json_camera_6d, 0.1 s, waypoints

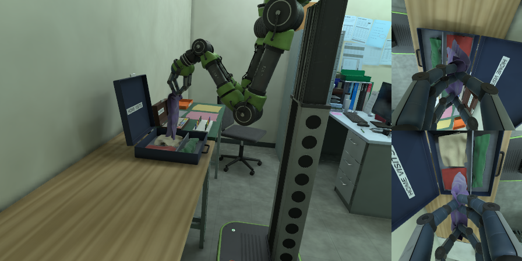R -83 -210 1248, -29 93 24, 95 31 -6, 0, tips 0 -5 146, 12 9 145, -12 7 147. L -96 -185 1171, -25 87 42, -95 -30 6, 0, tips 0 5 144, 12 -8 143, -12 -4 147. Base. Camera 1356, 5 -95 -31
{"right": {"position": [-0.083, -0.210, 1.248], "rotation": [0.132, -0.205, 0.970, 0.949, 0.309, -0.063], "gripper": 0.000, "thumb": [0.000, -0.005, 0.146], "index": [0.012, 0.009, 0.145], "middle": [-0.012, 0.007, 0.147]}, "left": {"position": [-0.096, -0.185, 1.171], "rotation": [-0.181, 0.387, -0.904, -0.951, -0.302, 0.061], "gripper": 0.000, "thumb": [0.000, 0.005, 0.144], "index": [0.012, -0.008, 0.143], "middle": [-0.012, -0.004, 0.147]}, "base": [0.000, 0.000, 0.000]}

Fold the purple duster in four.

{"right": {"position": [-0.083, -0.211, 1.249], "rotation": [0.131, -0.209, 0.969, 0.946, 0.320, -0.059], "gripper": 0.000, "thumb": [0.000, 0.026, 0.125], "index": [0.012, -0.013, 0.134], "middle": [-0.012, -0.019, 0.133]}, "left": {"position": [-0.096, -0.185, 1.171], "rotation": [-0.182, 0.386, -0.904, -0.949, -0.310, 0.059], "gripper": 0.000, "thumb": [0.000, -0.023, 0.125], "index": [0.012, 0.008, 0.135], "middle": [-0.012, 0.021, 0.131]}, "base": [0.000, 0.000, 0.000]}
